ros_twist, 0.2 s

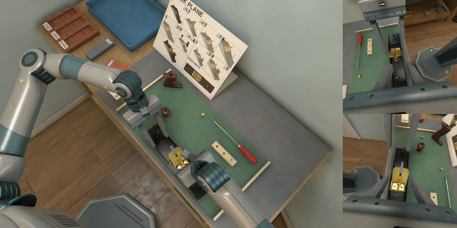R 512 -133 98, 14 48 -86, 96 -28 0, 80. L 522 -24 144, -14 -51 -85, -96 28 -1, 50. Base. Camera 324 -221 1012, 32 23 -92, 57 -82 0

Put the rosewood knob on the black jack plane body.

right_twist: {linear: {x: -0.002, y: -0.062, z: 0.171}, angular: {x: -0.06, y: 0.00, z: -0.05}}
right_gripper: {position: 0.080}
left_twist: {linear: {x: 0.000, y: 0.199, z: 0.040}, angular: {x: 0.00, y: 0.00, z: 0.00}}
left_gripper: {position: 0.050}
cmd_vel: {linear: {x: 0.000, y: 0.000}, angular: {z: 0.00}}
